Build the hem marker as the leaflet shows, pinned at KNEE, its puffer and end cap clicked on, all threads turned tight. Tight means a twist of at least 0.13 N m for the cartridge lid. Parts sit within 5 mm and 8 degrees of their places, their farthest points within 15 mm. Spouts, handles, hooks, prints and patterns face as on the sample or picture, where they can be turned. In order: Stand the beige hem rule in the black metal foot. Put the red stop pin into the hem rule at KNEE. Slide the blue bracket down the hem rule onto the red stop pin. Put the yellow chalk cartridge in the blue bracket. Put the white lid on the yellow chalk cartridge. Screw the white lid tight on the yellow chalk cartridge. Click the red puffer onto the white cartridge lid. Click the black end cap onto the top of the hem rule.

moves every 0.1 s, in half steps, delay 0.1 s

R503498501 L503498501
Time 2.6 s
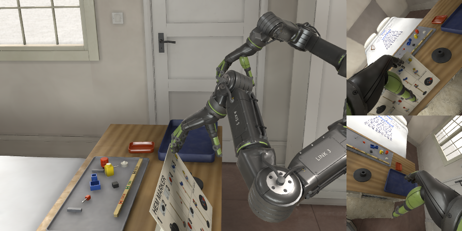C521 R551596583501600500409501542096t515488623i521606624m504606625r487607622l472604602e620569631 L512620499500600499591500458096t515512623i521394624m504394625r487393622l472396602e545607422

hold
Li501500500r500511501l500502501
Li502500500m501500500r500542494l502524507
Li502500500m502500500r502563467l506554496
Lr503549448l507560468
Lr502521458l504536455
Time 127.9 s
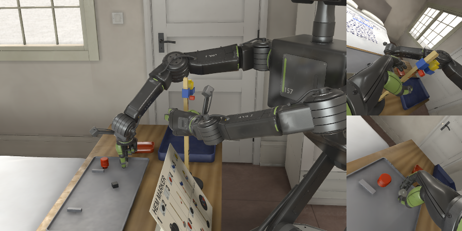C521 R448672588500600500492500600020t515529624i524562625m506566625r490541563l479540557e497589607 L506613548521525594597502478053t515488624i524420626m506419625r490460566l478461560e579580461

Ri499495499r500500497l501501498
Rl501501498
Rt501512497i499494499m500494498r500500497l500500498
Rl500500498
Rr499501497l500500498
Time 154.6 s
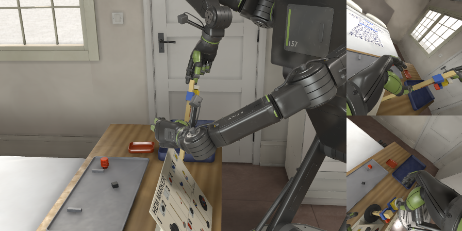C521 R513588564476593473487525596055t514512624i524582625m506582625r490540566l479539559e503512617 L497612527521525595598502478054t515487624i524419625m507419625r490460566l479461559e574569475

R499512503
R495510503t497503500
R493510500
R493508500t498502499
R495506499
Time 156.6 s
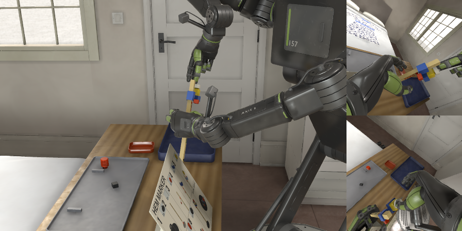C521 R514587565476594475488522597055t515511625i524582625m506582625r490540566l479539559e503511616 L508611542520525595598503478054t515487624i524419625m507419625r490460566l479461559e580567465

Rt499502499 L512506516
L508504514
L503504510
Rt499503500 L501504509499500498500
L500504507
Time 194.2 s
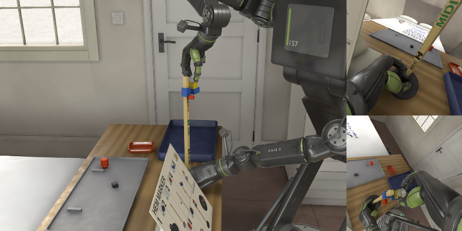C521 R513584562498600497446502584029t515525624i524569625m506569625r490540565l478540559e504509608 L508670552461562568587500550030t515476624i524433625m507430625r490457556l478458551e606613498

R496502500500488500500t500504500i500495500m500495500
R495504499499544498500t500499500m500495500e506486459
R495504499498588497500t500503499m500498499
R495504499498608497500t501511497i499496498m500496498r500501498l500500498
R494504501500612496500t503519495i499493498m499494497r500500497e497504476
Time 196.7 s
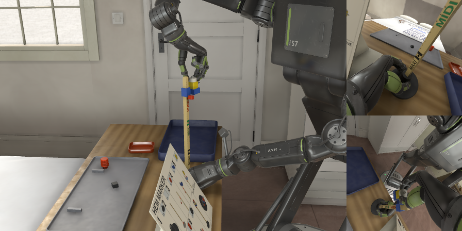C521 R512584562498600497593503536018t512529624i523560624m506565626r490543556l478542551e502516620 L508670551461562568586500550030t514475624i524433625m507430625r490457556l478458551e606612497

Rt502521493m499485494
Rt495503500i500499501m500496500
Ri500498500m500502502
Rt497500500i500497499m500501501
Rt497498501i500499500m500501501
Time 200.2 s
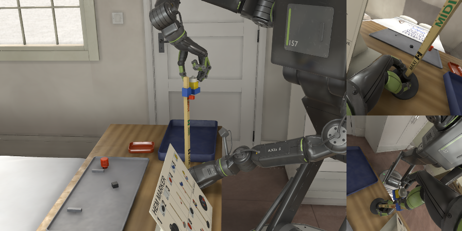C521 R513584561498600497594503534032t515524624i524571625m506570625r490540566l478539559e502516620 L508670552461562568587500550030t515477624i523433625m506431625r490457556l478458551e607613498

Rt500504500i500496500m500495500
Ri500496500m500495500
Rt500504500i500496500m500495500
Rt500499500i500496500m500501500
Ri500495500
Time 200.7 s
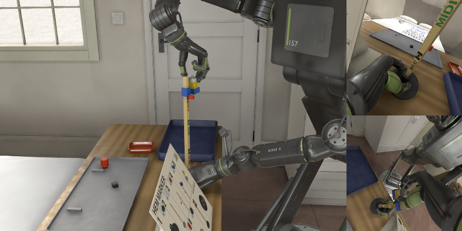C521 R513585561498600497594503534022t515527625i524565625m506564626r490540566l478539559e502516620 L508670552461562568587500550030t515477624i523433625m506431625r490457556l478458551e607613498

R496502500500502500500t500508498i499498499m500495498
R496502500500512500500t501517495i499496498m500491497r500500497l501501498
R496502500499522498500t501513497i499498499m500494498
R496502500499528498500t501513497i499495499m500493498r500500497l501501497
R496502500499528498500t502515496i499493498m500491497r500500497
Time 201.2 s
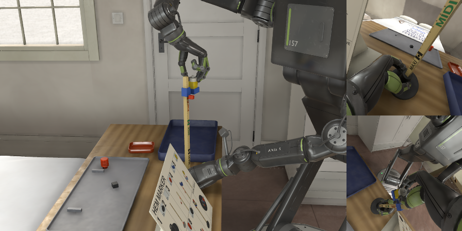C521 R513584561498600497597503524020t515529624i524565625m506565626r490540563l479540558e502517621 L508670552461562568587500550030t515477624i523433625m506431625r490457556l478458551e607613498

Rt502515496i499491498m500490496r500500497l500500498e503504517
R495502499500506500500r500500497l500500498
Rt503516495i498492497m499489495r500500497l500500498
Rt503515496m499490496l500501498
Rt504517495m500489496r500501498l500501498 Lt502467489i498516495m499515495
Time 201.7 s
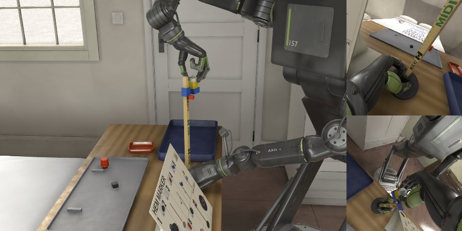C521 R513584561498600497599502514020t514529624i524564625m506564625r490540559l479540554e502519625 L508670552461562568587500550030t515477624i523433625m506431625r490457556l478458551e607613498

Rt504519494i499491497l500501498
Rt504521493i499490497m500488495r500501499l500501498
Rt504523492i498489496m499487494r499501499
R495504503500510500500
R495504503500518500500i498489497r500501499
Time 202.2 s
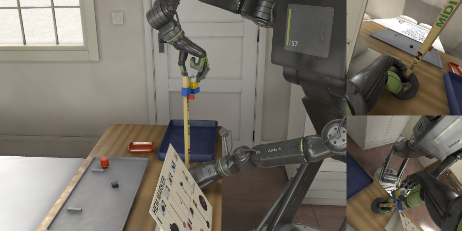C521 R513584561498600497599502513019t514530624i524564625m506564625r490542557l478542551e502519625 L508670552461562568587500550030t515477624i523433625m506431625r490457556l478458551e606613498

Rr500502499
R496502500500506500500
R496502500500502500500
hold
Rt507522493
hold
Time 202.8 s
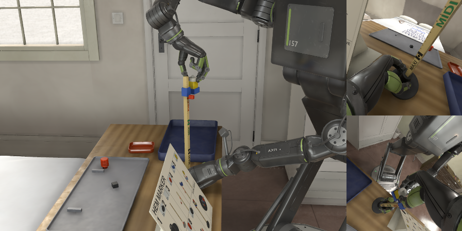C521 R513584561498600497600502505019t513530624i524564625m506564625r490543556l478542551e503519627 L508670552461562568587500550030t515477624i523433625m506431625r490457556l478458551e606613497

hold
hold
R495502499500510500500
R496502498499518498500t506523492i498488496 L497508502
R496502500499514498500
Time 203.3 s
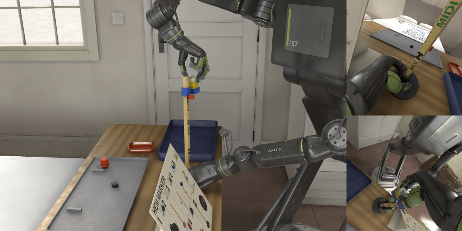C521 R513584561498600497600502503019t514530624i524564625m506563625r490543556l478542551e503519628 L508670552461562568587500550030t515477624i523433625m506431625r490457556l478458551e606613497

R496502500t507524492
hold
hold
R496502500500508500500
R496502500500516500500
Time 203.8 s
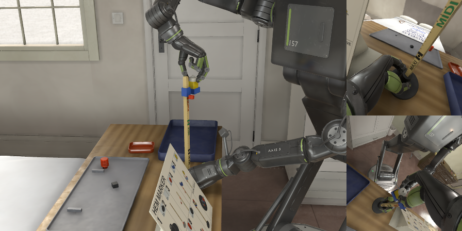C521 R513584561498600497600502497019t515530624i524563625m506563625r490543556l478542551e503519629 L508670552461562568587500550030t514476624i523433625m506431625r490457556l478458551e606613497

hold
R494502501
hold
hold
R496502498498510501500
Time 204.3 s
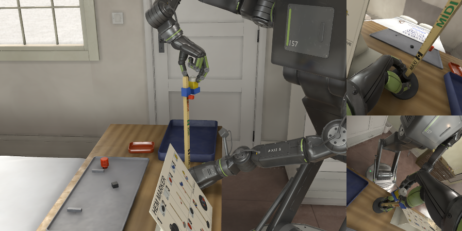C521 R513584561498600497599502490018t515530624i524563625m505564625r490543556l478542551e504520630 L508670552460562568586500550030t514476624i523433625m506431625r490457556l478458551e606613497

R495502496498520501500t506524491i498488496m500486494
R496502498500516500500
hold
hold
hold
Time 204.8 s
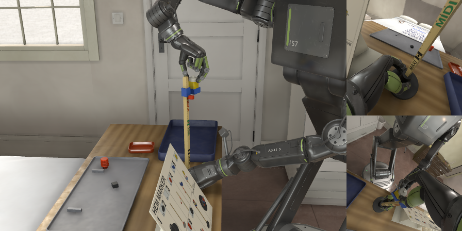C521 R513584561498600497598502481018t514530624i524563625m506564625r490543556l478542551e504520632 L508670552461562568586500550030t514476624i523433625m506431625r490457556l478458551e606612497

Rt508525491
R496502500500502500500
R496502500499514498500
R496502498499524498500
R495502499500520500500
hold
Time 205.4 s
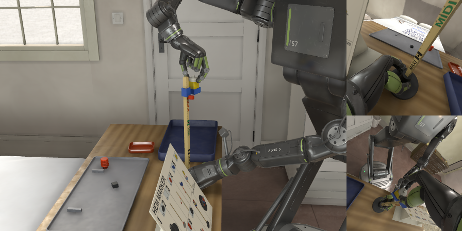C521 R513584560498600497596501473018t513530624i524562625m506564625r490543556l478542551e505520634 L508670552461562568587500550030t514476624i523433625m506431625r490457556l478458551e606612497

Rt510525491m499485493
hold
R496504500
hold
Rt511525491
hold
Lt503468489i498517494m500516494
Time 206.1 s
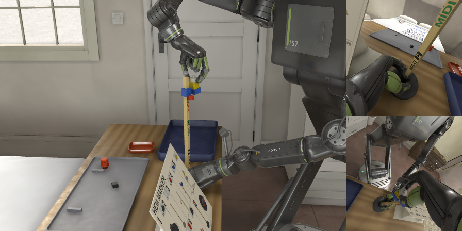C521 R514584560498600497595501470018t514530624i525562625m505564625r490543556l478542551e505520635 L508670552461562568587500550030t514476624i523433625m506430625r490457556l478458551e606612497

hold
hold
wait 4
R494502501498488501500
R495504503498474501500
R495504503501468502500i497488496
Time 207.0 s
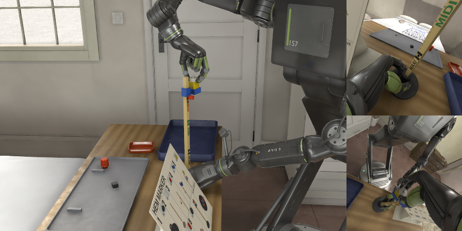C521 R513584560498600496597501476018t515530624i524562625m505563625r490543556l478542551e505520634 L508670552461562568587500550030t514476624i524433625m506430625r490457556l478458551e606612497

R494504501501472502500t506519494i497491497m501490496
R494504501500482500500t501507498i499497499m500497499
Rt498499500i501501500m500502500
Rt498497500i501503500m499504500
Rt499496500i501504500m500505500
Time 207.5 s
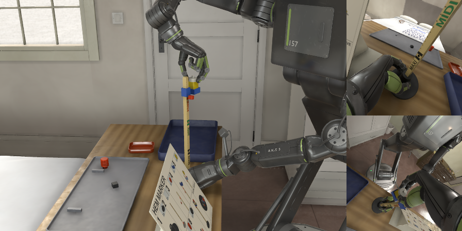C521 R513584561498600496600502494021t516528624i524564625m505564625r490543556l478542551e503520630 L508670552461562568587500550030t514476624i524433625m506430625r490457556l478458551e606612497

Ri500503500
Rt500497500r500499501l500500501
R497502499t500499500i499501500m501501500r500498503l500498504
Rr500497504l500499503
R496500500500502500500i499501500r500499506l501499505
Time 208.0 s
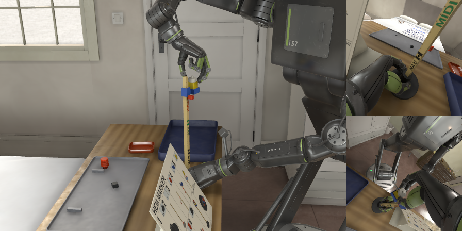C521 R513584561498600496600502493029t516524624i524568625m505569625r490542558l478540553e503520630 L508670552461562568586500550030t514476624i524433625m506430625r490457556l478458551e606612497

R496498500500504500500
Rm501500500r500500502l500500503
Rr500500502l500500502
Rr500500502
Rr500500502
Rt499505500i500496500m500496500r500499502l501499501
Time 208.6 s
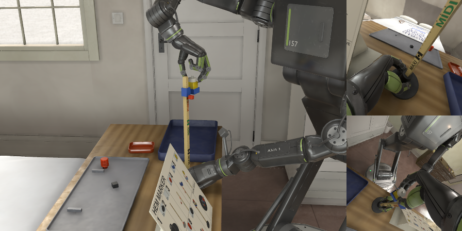C521 R513584561498600496600502491030t516524624i523569625m507569625r490541564l478540559e504520631 L508670552461562568587500550030t514476624i524433625m506431625r490457556l478458551e606613497

R495504499502502499500
R495504499502504499500t500505500i500496500m500496500r500500501
R496502500502504499500t501500500i500501500m500495500
Rt500501500i500501500m499500500
R496504500500508500500t501511497i499496499m500497498r500500499l500500499
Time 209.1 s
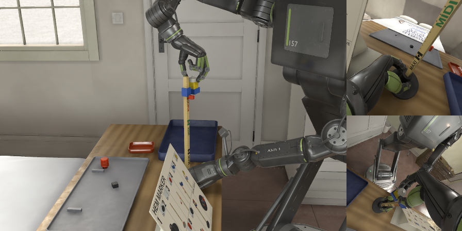C521 R513584561498600497599502489023t515527625i524566625m507564625r490540566l479539560e504520630 L508670552461562568587500550030t514476624i524433625m506431625r490457556l478458551e606613497

R496504500500518500500t501519494i499491498m500494497r500500497l500500497
R496502500499522498500t501516495i499492498l501500497
R496502500499524498500t501516495i499491498m499492497r500500497 Lt504468489i497518494
R497502499499524498500t502516495r500500497l501501497
R497502499500522500500m500491497r500500497
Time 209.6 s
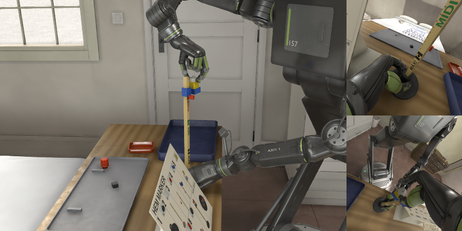C521 R513584561498600498596501472019t514531624i524565625m506565625r490540563l479539556e505521634 L508670552461562568587500550030t515476624i523433625m506431625r490457556l478458551e606613497

R496502500500514500500t504517495i499491497r500500497l500500498
Rt505519494m500490496r500500497l500500498
Rt505521493i498490497m499489496l500500498
Rt506523492i498489497m499488495r500501498l500501498
R496504500500502500500t506524491i498489496
R497502499497512499500i498488496r499501499l500501499
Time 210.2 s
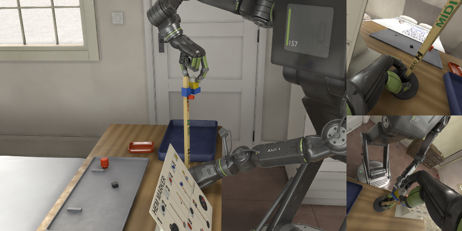C521 R513584561498600498593501464019t513531624i524564625m506564625r491540558l479540552e506521637 L508670552461562568587500550030t515476624i523433625m506431625r490457556l478458551e606613497

R497502499497518499500r499501499l500501499
R496502500497514499500t507524491
hold
Rt509524491m499487495r500502499
hold
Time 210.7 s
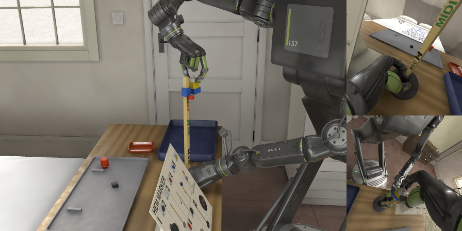C521 R513584561498600496590500456018t512531624i524564625m506564625r490541557l478541551e507522640 L508670552461562568587500550030t515476624i523433625m506431625r490457556l478458551e606613497

R497502499502502499500
R497502499502510499500
R495502499503518501500e505508516
hold
R496504500500506500500t510524491
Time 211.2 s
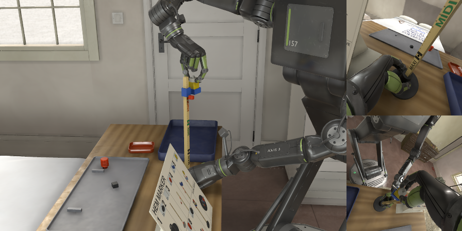C521 R513584560498600498587501450018t512531624i524564625m505564625r490543556l478541551e507523641 L508670552461562568587500550030t514476624i523433625m506430625r490457556l478458551e606612497

hold
hold
R495502503498486501500
R493504504498470501500t511525491i497488496
R493504504500464500500
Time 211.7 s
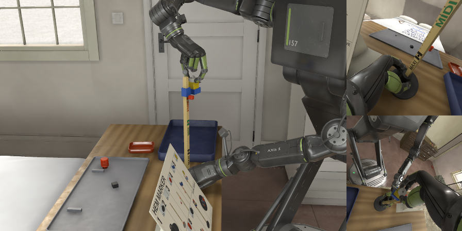C521 R513584560498600497588501452018t512531624i524564625m505564625r490543556l478541551e507524641 L507670552461562568587500550030t514476624i523433625m506430625r490457556l478458551e606612497

R495504503502466499500t508519494i498491497m500491496
R495502503500480500500t501507498i500497499m500497499
R498502504500494500500t497499500i501501500m500502500
Rt497497500i500503500m500504501
R496502500t499496500i500504500m500505500
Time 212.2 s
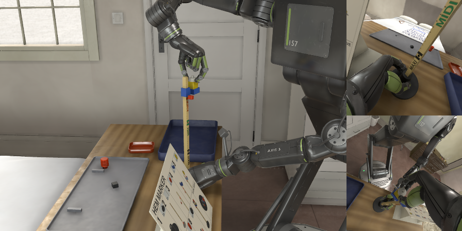C521 R513584561498600496596501473021t514529624i525565625m505564625r490543556l478541551e505524636 L507670552460562568587500550030t514476624i523433625m506430625r490457556l478458551e606612497

R495502499t501491500i500508500m500509500r500498503l500500503
Rt502493500i500505500m501506500r500497504l500499503
Rt502496500r500500505l501498506
Ri499500500r500499503l500499504
Rr500500502l500500503
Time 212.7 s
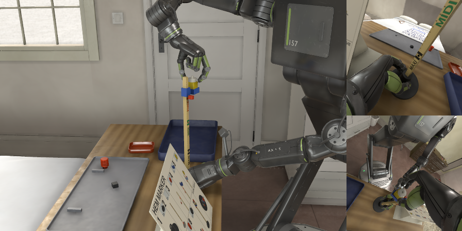C521 R513584561498600496596501473037t514520624i524573625m506573625r490541560l478540555e505523636 L508670552460562568586500550030t515476624i523433625m506430625r490457556l478458551e606612498

Rr500500502l500500502
R496498500r500501503
R496490500t500496500i500505500m500504500r500500502
R496476500500496500500t500494500i500506500m500506500r500500502l501500501
R494466501500490500500
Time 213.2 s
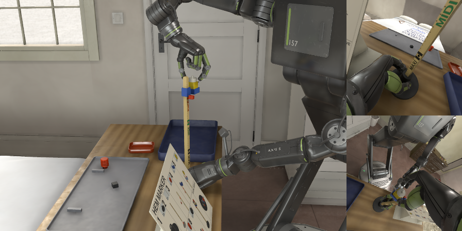C521 R513582561498600497596501473042t515518624i524575625m506575625r490541564l478540558e505523636 L508670552460562568587500550030t515476624i523433625m506431625r490457556l478458551e607612498

R492460502500480500500r500499501l500499501
R489460504503472501500r500499501
R480468510503466501500 Lt502468489
R471480515503464498500
R461494521503462498500e496484474
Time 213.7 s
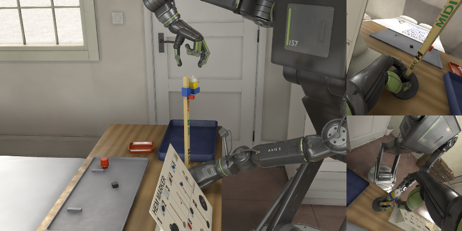C521 R511572563498600497600502496049t514514624i524578625m506579625r490540566l478539560e504519632 L508670552460562568587500550030t515476624i523433625m506431625r490457556l478458551e606612498

R453502526504460500500
R449508528506460499500
R451514527505462497500
R453520523503462498500
R457524521503462501500
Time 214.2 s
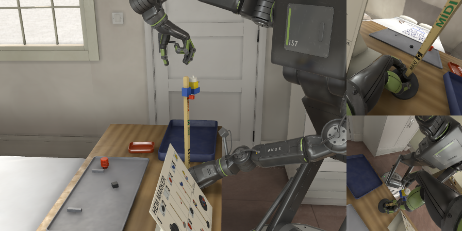C521 R499573570501600500595500532049t514514624i524578625m506579625r490540566l478539560e502519626 L508670552460562568587500550030t515476624i523433625m506431625r490457556l478458551e606612498

R460526519501460502500
R461528521500460500500
R460530519500462500500
R460532519500462500500
R459534517500460500500e499496491
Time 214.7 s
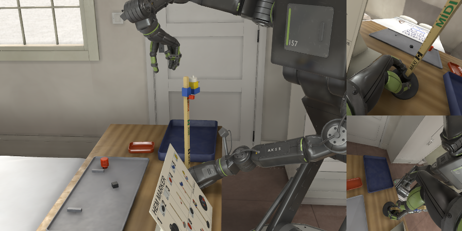C521 R490579576500600500577500564049t514514624i524578625m506579625r490540566l478539560e501522622 L508670552460562568587500550030t515476624i523433625m506431625r490457556l478458551e606612498

R458536516502460499500e502486487
R459536513502460499500e502486487
R458538511500460500500
R456542512500460500500
R457542514500462500500
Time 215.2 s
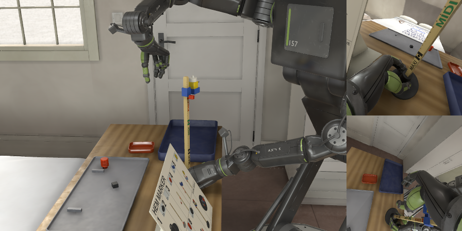C521 R479589580500600500548500587049t514514624i524578625m506579625r490540566l478539560e500523618 L508670552461562568587500550030t515476624i523433625m506431625r490457556l478458551e606613498

R456540512500462500500
R456540512500460500500
R458542511500460500500
R460544510500462500500
R458546508500462500500
